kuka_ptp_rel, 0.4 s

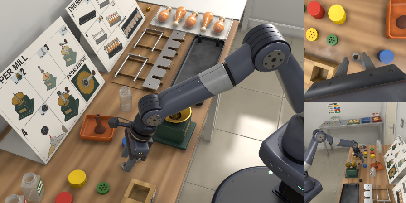R joints 30 45 70 1 44 -1, 590 -298 34, 31 -17 -93, -48 -88 0, 44. Torso joints 440. Camera 975 278 976, -46 -54 -70, -76 64 0

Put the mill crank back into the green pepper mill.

PTP_REL {A1 -0.08, A2 1.07, A3 0.63, A4 -0.02, A5 -1.70, A6 0.07}
